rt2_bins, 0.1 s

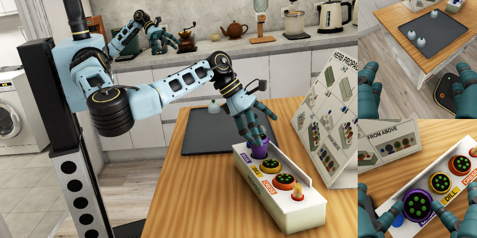R 494 -486 999, 39 -36 -85, -67 -74 0, 112, tips 19 -80 124, 19 79 125, -19 29 132, -19 -29 133. L 406 321 1139, 36 -66 -66, -86 -51 3, 112, tips 19 66 131, 19 -66 131, -19 -66 131, -19 66 131. Camera 160 -1163 1385, 15 91 -39, 96 -22 -15

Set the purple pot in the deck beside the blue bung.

0 128 128 121 128 128 128 0 128 128 128 128 128 128 128 128 128 128 128 128 128 128 128 128 128 128 0 128 128 128 128 128 128 128 128 128 128 128 128
